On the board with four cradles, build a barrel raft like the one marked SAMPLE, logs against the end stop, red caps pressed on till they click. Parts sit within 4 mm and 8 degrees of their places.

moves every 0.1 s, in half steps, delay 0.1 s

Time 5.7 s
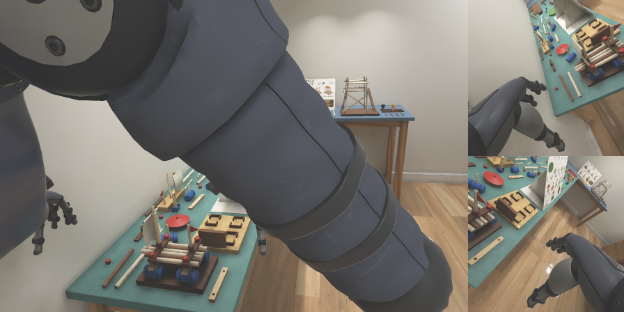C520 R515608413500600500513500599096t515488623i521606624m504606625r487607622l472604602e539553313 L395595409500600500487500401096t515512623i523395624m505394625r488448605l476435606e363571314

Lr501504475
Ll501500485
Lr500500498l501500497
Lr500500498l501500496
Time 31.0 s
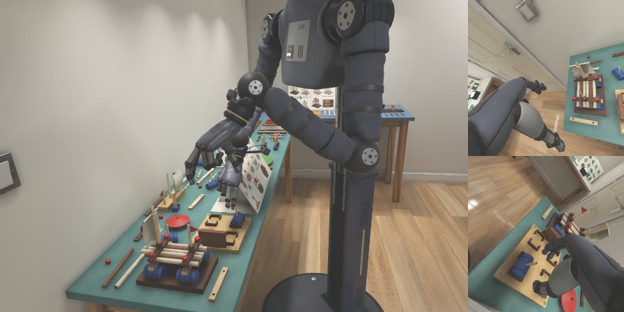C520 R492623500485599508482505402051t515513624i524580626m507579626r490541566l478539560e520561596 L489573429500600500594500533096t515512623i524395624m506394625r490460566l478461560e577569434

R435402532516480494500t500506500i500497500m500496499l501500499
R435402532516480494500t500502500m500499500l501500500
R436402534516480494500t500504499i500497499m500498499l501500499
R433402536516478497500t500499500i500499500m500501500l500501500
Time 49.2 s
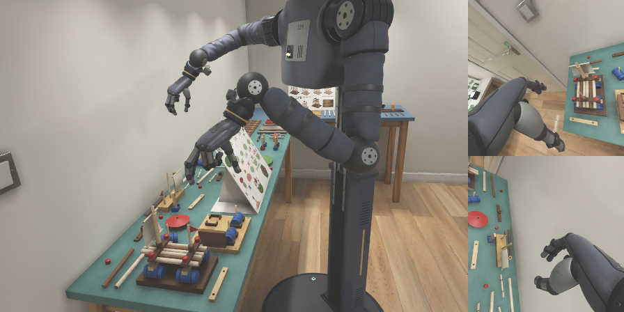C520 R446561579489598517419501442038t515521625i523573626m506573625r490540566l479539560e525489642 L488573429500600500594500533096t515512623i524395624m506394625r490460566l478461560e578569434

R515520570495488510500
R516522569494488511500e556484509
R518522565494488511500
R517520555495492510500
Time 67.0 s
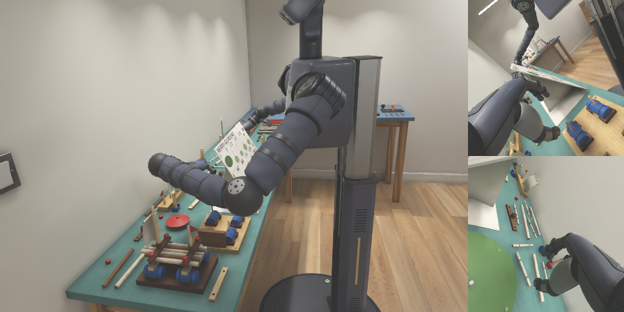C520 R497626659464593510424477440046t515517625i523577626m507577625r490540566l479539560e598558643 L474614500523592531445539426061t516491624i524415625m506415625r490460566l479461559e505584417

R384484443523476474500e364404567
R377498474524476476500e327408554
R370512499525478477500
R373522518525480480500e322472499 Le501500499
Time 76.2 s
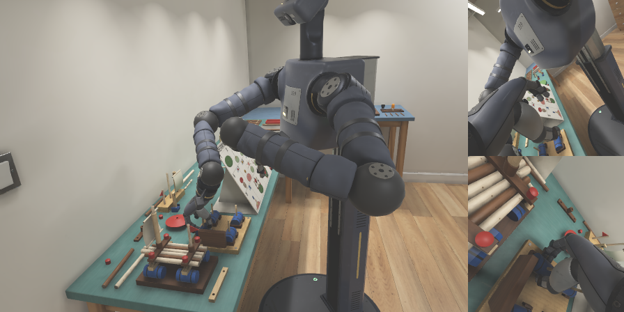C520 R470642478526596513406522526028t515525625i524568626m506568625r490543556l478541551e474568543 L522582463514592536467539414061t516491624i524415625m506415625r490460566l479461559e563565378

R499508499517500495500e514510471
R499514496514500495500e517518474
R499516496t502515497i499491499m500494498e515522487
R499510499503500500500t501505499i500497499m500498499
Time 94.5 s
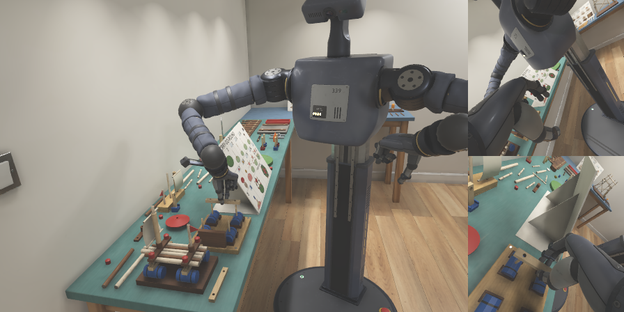C520 R487627499500600500526500597011t515533624i524559625m507559625r490543556l478542551e461556544 L600582439488592537527539412061t516491624i524415625m506415625r490460566l479461559e684551417

R501508499
R500510500
R499510501
R500506500
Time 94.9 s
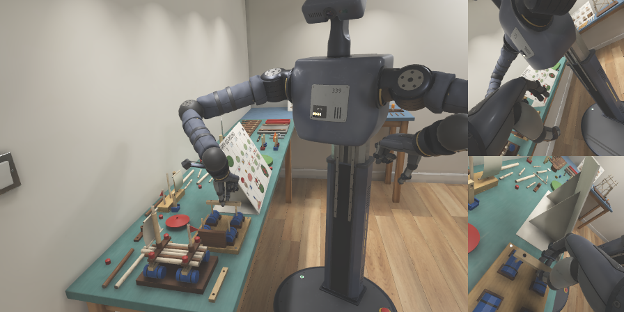C520 R488629499500600500525500597011t515533624i524559625m507559625r490543556l478542551e461557543 L600582439488592537527539412061t516491624i524415625m506415625r490460566l479461559e684551417

R500502500
hold
hold
R500516500500500497500
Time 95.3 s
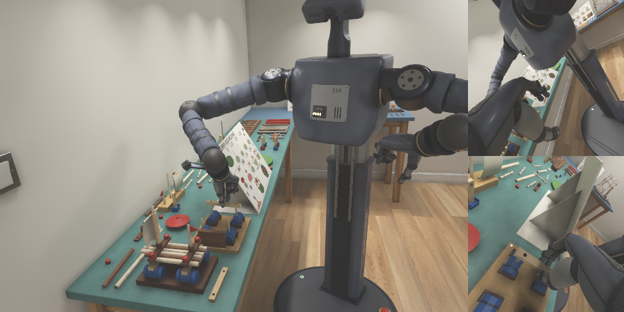C520 R488629499500600500525500597011t516533624i524559625m507559625r490543556l478542551e461557543 L600582439488592537527539412061t516491624i524415625m506415625r490460566l479461559e684551417

R499532501499498496500
R499538501499498496500
R500534500499500496500
R501524501500500497500
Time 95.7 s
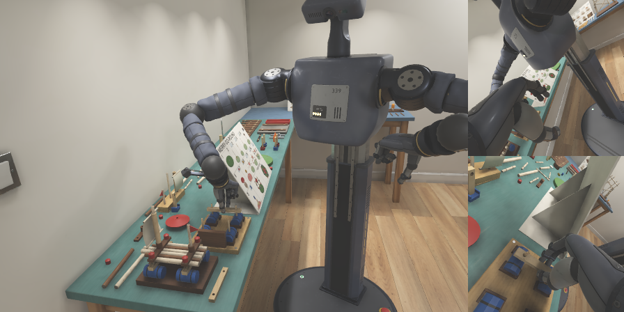C520 R488637499503600500524500597011t516533624i524559625m507559625r490543556l478542551e462561543 L600582439488592537527539412061t516491624i524415625m506415625r490460566l479461559e684551417

R500514500t502515495i499492497m499493497
Rt501505499i500497499m500498499
R500502500t500499500i500501500m500501500
Rt500498500i500502500m500502500
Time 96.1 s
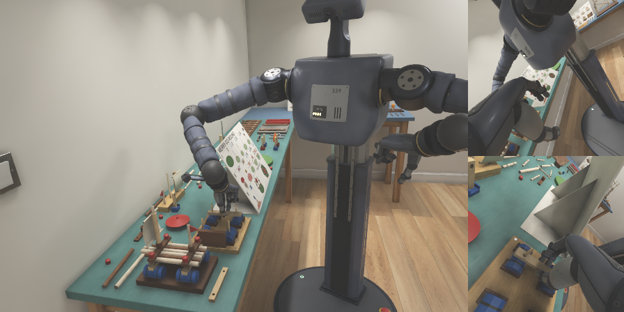C520 R488639499504600500524499597013t516532625i524560625m507560625r490543556l478542551e463562542 L600582439488592537527539412061t516491624i524415625m506415625r490460566l479461559e684551417

Rt500497500i499503500m500503500
Rt500497500i500503500m500503500
hold
Rt500499500i500502500m500502500r500500503l500499501
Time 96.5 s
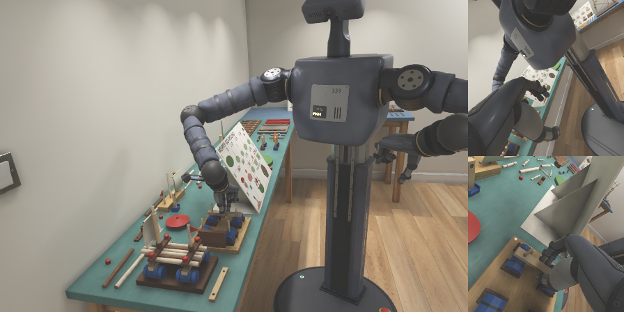C520 R488639499504600500524499597020t516529625i524563625m507563625r490543556l478542551e463562542 L600582439488592537527539412061t516491624i524415625m506415625r490460566l479461559e684551417

Rm500502500r500500504l501498505
Ri500501500r500499505l500498504
Ri500501500r500498506
Rr500499503l501498503
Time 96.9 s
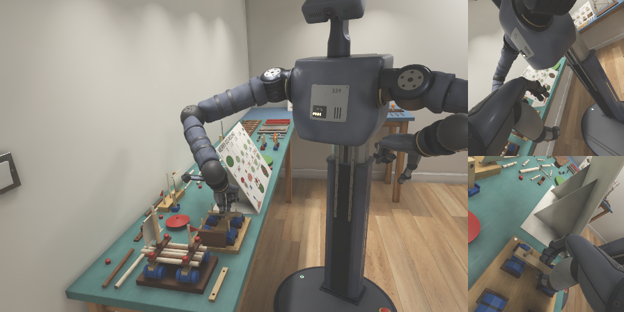C520 R488639499504600500524499597021t516528625i524564625m507565625r490542562l478540555e463562542 L600582439488592537527539412061t516491624i524415625m506415625r490460566l479461559e684551417

Rr500500502
R500496500t499500500r500500502l501499503 L497502500t499496500i500504500m500504500
R500480500 L476512497500494500500t499488500i500512500m500512500
R500460500 L449524495499488499500i500512500
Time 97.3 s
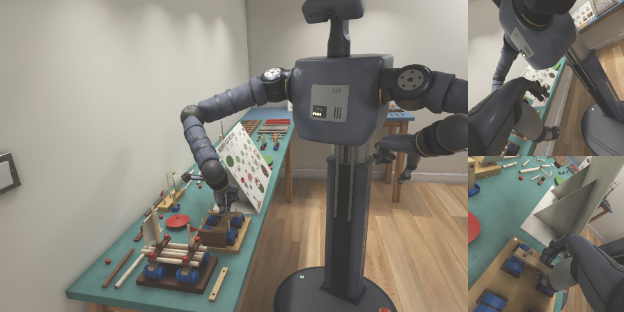C520 R488637499503600500524499597022t515528625i524565625m507565625r490541565l479538558e462561543 L598583438488592537528539412053t515488624i524419625m506419625r490460566l479461559e683553416

R499444501r500499501l500501501 L424536493496480498500t500489500i500512500m500512500
R497434500 L406546491496476498500t500490500i500505500m500504500
R499442501500500500500r500499501e493470507 L399550489496474498500t500497500i500505500m500504500
R500458500l500500501e493468501 L394550488494474500500t500497500i500504500m500504500
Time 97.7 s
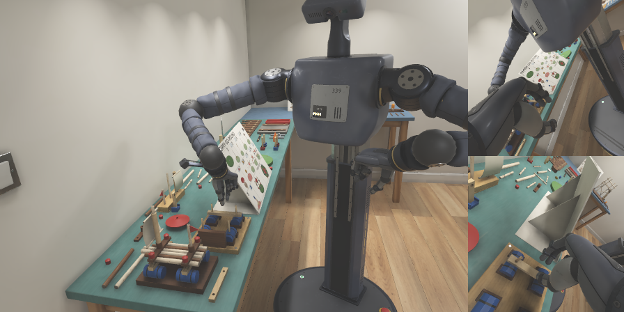C520 R487624499503600499524500597022t515528625i524565625m507565625r490540566l479539559e461555545 L579593436484593532543536417030t515475625i524430625m506429625r490460566l479461559e670567412

R500480500 L393550489494472500500i500502500m500501500
R500494500 L393550489496472498500t501492498i499504499m500503499r500500499l500500499
R500500500 L393552489496472498500t500498500i500502500m500501500r499500500l500501500
L393552489494472500500t501493498i500504499m500504499r500500499l500500499
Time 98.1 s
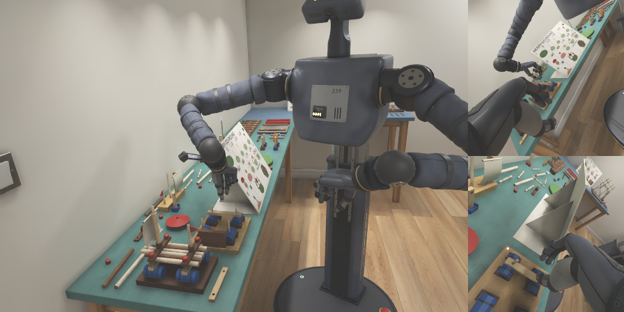C520 R488621500503600499524500597022t515528625i524565625m507565625r490540566l479539560e460553545 L558602434481594527558533425023t515472624i523434625m506432625r490460566l479461559e658576410

L394552490493472498500t500501500i500499500m500499500r500500501l500500501e428528498
L396550489494472497500t500501500m500500501
L394550488496472498500
L393552489496472498500t500502501
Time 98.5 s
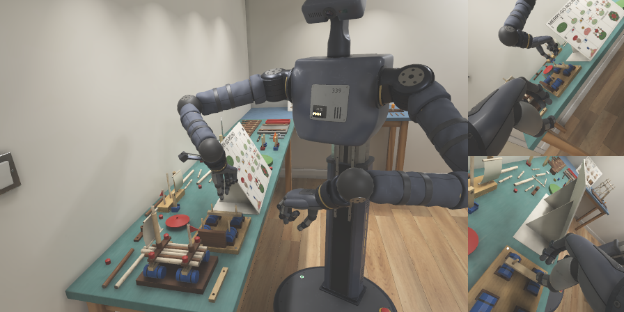C520 R488621499503600499524500597022t515528625i524565625m507565625r490540566l479539560e460553545 L531615431478596519574529440023t515472624i523434625m506433625r490460566l478461560e636585410

L393552489496472498500
L394552488496472498500
L394552488497472497500
L394552488497474497500
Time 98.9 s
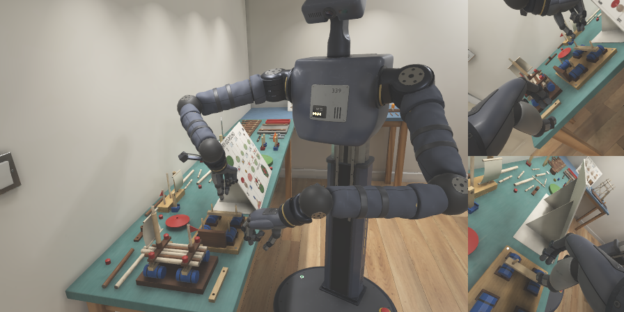C520 R487621499503600499524500597022t515528625i524565625m507565625r490540566l479539560e460553545 L508627428477597513586526456024t515473624i523434625m506433626r490460567l478461560e616589414

L399548489494474497500
L407544490494476497500
L428534492496480498500
L454524493497486500500
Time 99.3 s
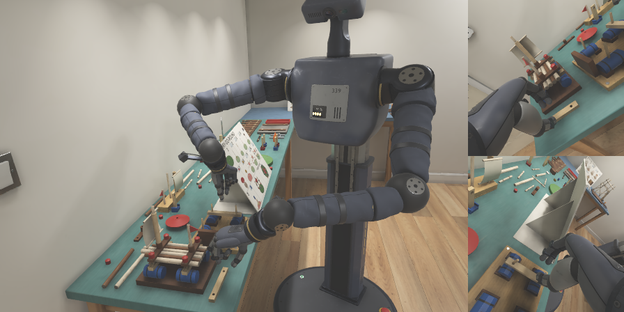C520 R487621499503600499524500597022t515528625i524565625m507565625r490540566l479539560e460553545 L487636426479597507593523470024t515473624i523434625m506433626r490460567l478461560e598590422

L478514496
hold
L500500497
hold
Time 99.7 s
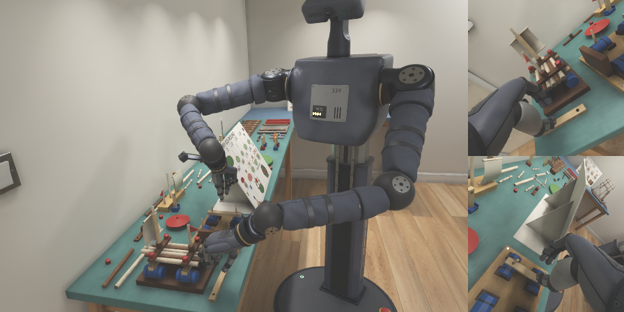C520 R487621499503600499524500597022t515528625i524565625m507565625r490540566l479539560e460553545 L484638426478597506593523472024t515473624i523434625m506433626r490460567l478461560e595590423

L501504499
L500518500
L500536500
L500548503
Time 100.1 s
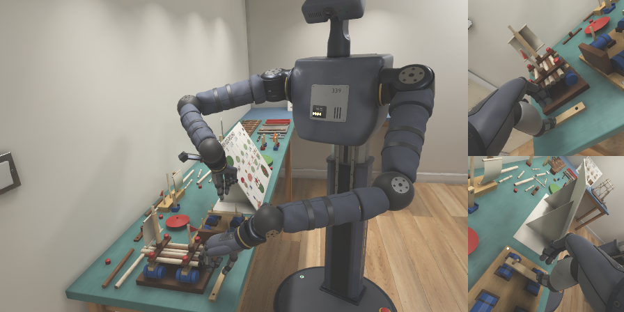C520 R487621499503600499524500597022t515528625i524565625m507565625r490540566l479539560e460553545 L484642426478597506593523472024t515473624i523434625m506433626r490460567l478461560e594591425

L500550500500498500500
L500536500
L500520500500500500500
hold
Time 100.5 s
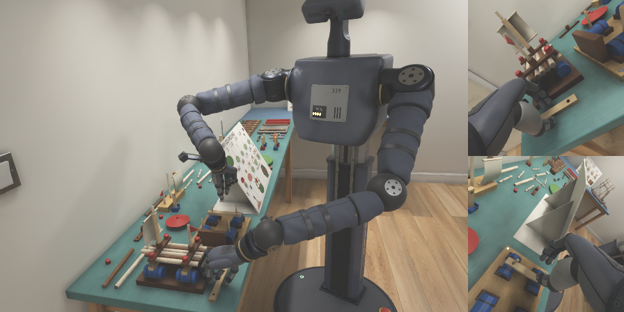C520 R487621499503600499524500597022t515528625i524565625m507565625r490540566l479539560e460553545 L484650426478597506594523473024t516473624i523434625m506433626r490460567l478461560e593593428

hold
L500504500t499501500
Lt499496500i500503500m500506499
hold
L500506500i500504500m500505500
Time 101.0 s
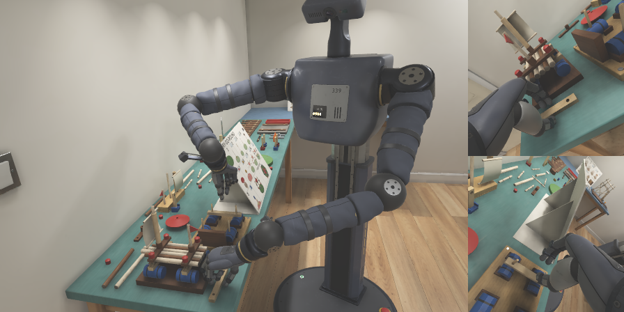C520 R488621500503600499524500597022t515528625i524565625m507565625r490540566l479539560e460553545 L484650426478597506594523473018t515470624i523436625m506438625r490460567l478461560e593593428

L500504500t500496500i500504500m500503500
hold
Lt500499500i500499500m500501500r500500499
Lt500496499i500500499m500502499r500500497l501500498
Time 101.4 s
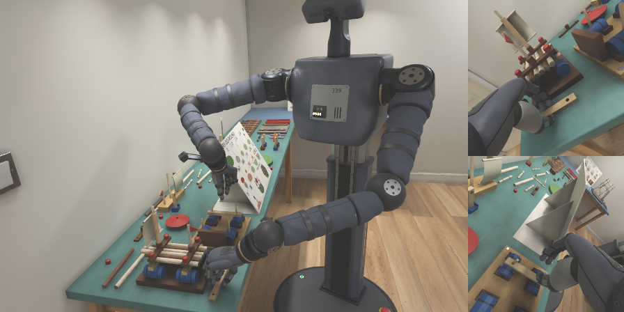C520 R488621499503600499524500597022t515528625i524565625m507565625r490540566l479539560e460553545 L484650426478597506594523473013t515467624i523439625m506439625r490460566l478461560e593593428

hold
Lt500495499i500502500m500504499r500500497l501500497
L500504500r500500497
Lr500500497l500500498
Lr500500497l500500498
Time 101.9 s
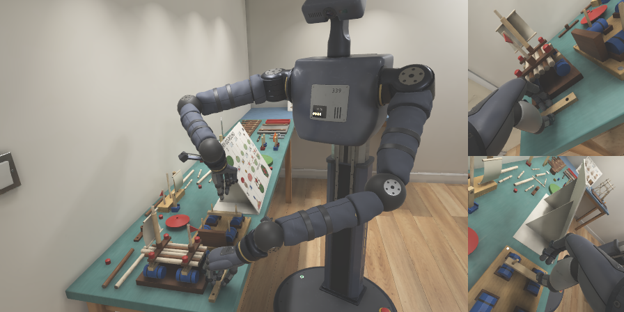C520 R488621500503600499524500597022t515528625i524565625m507565625r490540566l479539560e460553545 L484650426478597506594523473011t515466624i523439625m506440625r490460562l479461556e593593428

L507504505500504500500r500499498
L518504511500512500500
L523504514500518500500r500499499l500499499
L525502515501518499500e515500489
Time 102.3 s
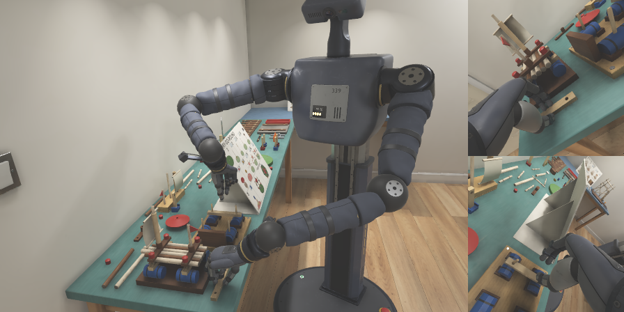C520 R487621499503600499524500597022t515528625i524565625m507565625r490540566l479539560e460553545 L486650427478597507592523468011t515466624i523439625m506440625r490459560l479461555e594593428

L521502514501514499500t500498499m500502499
Lt499500500i500501500m500500501l500501501
L504502502t500501500i500498500m500498500
Lt500503500i500497500m500497500r500500501
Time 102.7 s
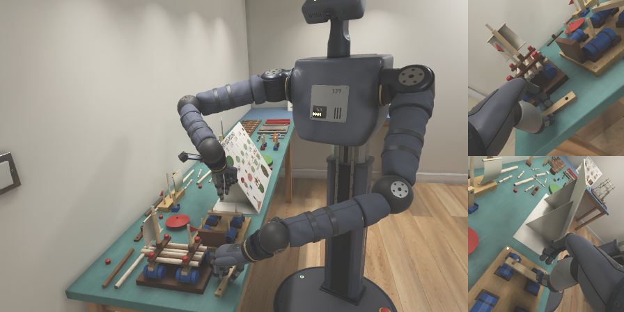C520 R487621499503600499524500597022t515528625i524565625m507565625r490540566l479539560e460553545 L489650429479597509589523461013t515467624i523438625m506439626r490459560l478461555e596594426

Lt500504500i500496500m500496499
Li500497500m500497500
Lt500505501i500499500
hold
Lt500505501i500501500
Lt500506501
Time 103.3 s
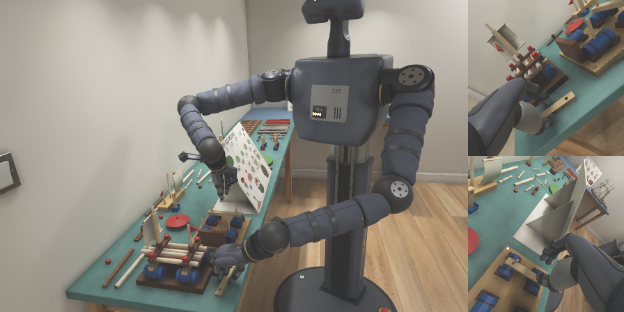C520 R487621500503600499524500597022t515528625i524565625m507565625r490540566l479539560e460553545 L490650429479597509589523461018t515469624i523436625m506435626r490459560l478461555e596594426

hold
Lt500506501
Lt500506501
L501492499t500510501i500497500m500496500r500500502l501500501
L501472499499500499500t500511501i500496500l500500502
L497456500495502491500t500505500r499500503l500500503
L494456503490502477500t500499500l500500502
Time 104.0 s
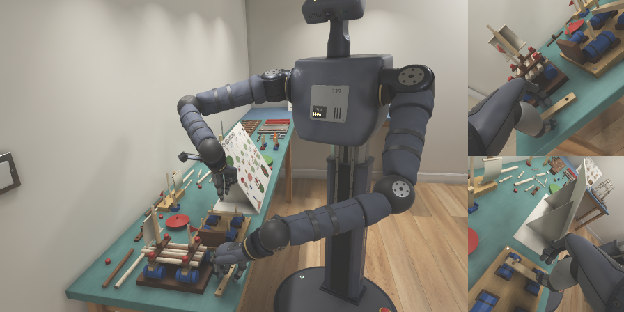C520 R487621499503600499524500597022t515528625i524565625m507565625r490540566l479539560e460553545 L490646429481598509589521460031t515478625i523433625m506432626r490459562l479461557e596591424

L494464503487500471500t500496500r500500502l500500502
L494474503490498477500r500500502
L496484501492500485500l501500501
L500492500496500493500
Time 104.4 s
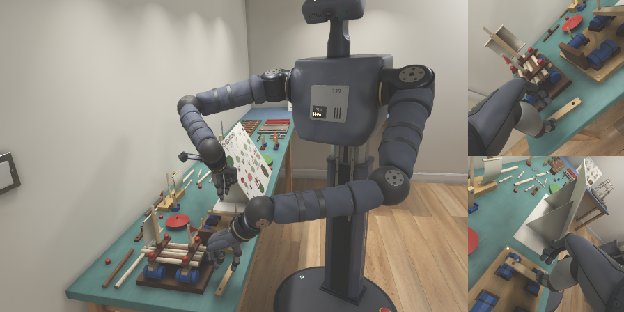C520 R487621500504600499524500597022t515528625i524565625m507565625r490540566l479539560e460553545 L489640430498600501591502459029t515476625i523432625m506431626r490459565l478461559e589584422

Lr500501501
hold
hold
L497500500500496500500
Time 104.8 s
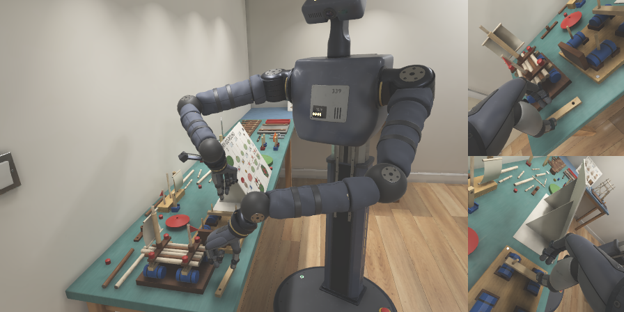C520 R487621499503600499524500597022t515528625i524565625m507565625r490540566l479539560e460553545 L489639429500600500591500459028t515475625i523432625m506431626r490460566l479461559e589583422

L497500500500492500500
L497500503501490501500
L499504501501492501500
L499520501500496500500
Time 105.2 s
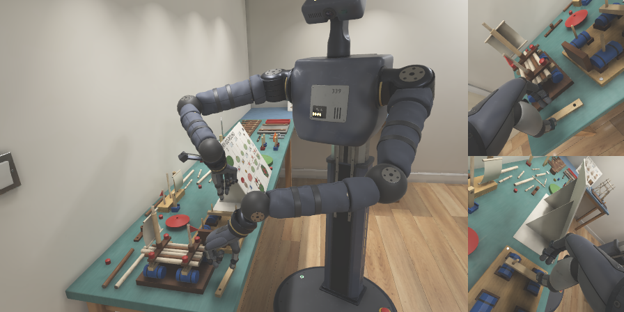C520 R487621499503600499524500597022t515528625i524565625m507565625r490540566l479539560e460553545 L489639430500600500594500465028t515475625i523432625m506431626r490460566l479461559e589584422

L501540501
L501548501
L500546500t500494500i500503500m500505500
L500534500i500504500
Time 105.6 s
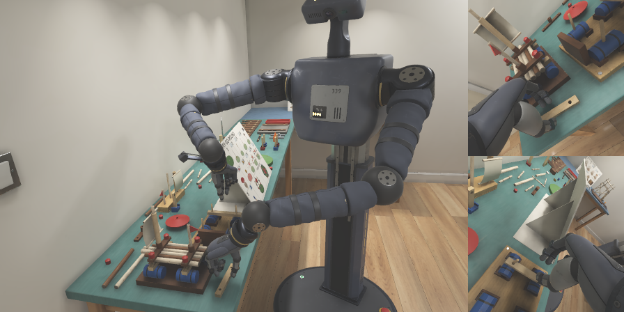C520 R487621499503600499524500597022t515528625i524565625m507565625r490540566l479539560e460553545 L489649430500600500594500466027t515474625i523432625m506432626r490460566l479461559e588587426

L500520500t500494500i500504500m500506500
L500508500t500494499i500504500m500506499
L500506500t500494499i500504500m500506499
Lt500494499i500504500m500505500
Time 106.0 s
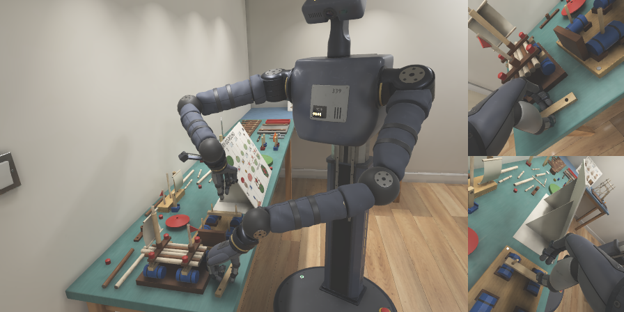C520 R488621500503600499524500597022t515528625i524565625m507565625r490540566l479539560e460553545 L489651430500600500594500466016t515469625i523437625m506440625r490460566l479461559e587588427

Lt500497500i500505500m500502500
L500506500t500499500i500505500m500499500
Li500503500
Lt500490497i499502498m500504498r500500499
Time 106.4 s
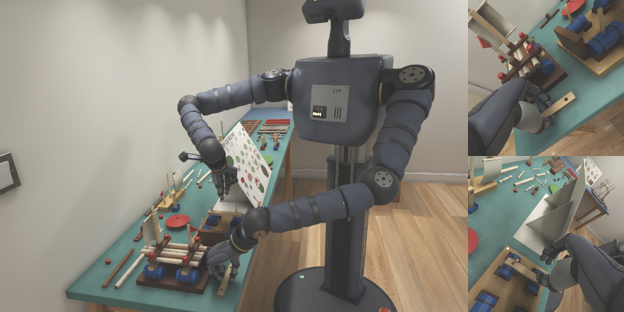C520 R488621500503600499524500597022t515528625i524565625m507565625r490540566l479539560e460553545 L489651430500600500594500466014t515470625i524441626m506440625r490460566l479461559e587588427

Lt501482494i499505497m500508497r500500497l500500498
R499498499500502500500 L501502499t502476492i498508497m499511496
R494484500500514500500 L500484500t502478492i499509497r500500497l501500497
R490468501500528500500 L504460502t502480493r500500497e514486477
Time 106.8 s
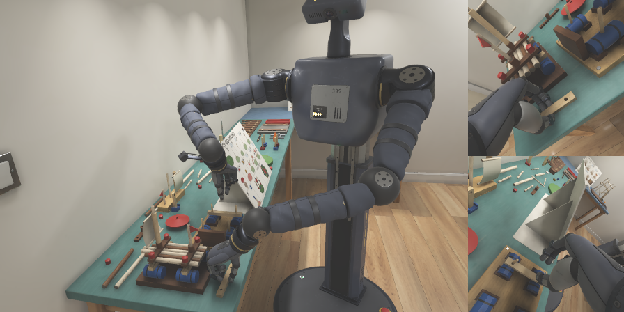C520 R487620499503600499529500596022t515528625i524565625m507565625r490540566l479539560e460552546 L489650430500600500594500466011t515467624i523440625m506441625r490460563l479461557e588588426

R487454504500544500500 L528440507500502500500l501499498
R486444505500556500500 L556436514500508500500r500500497l500500498
R484436503500560500500 L581440521500512500500
R484434503500560500500 L599448526500514500500r500499497l500500498
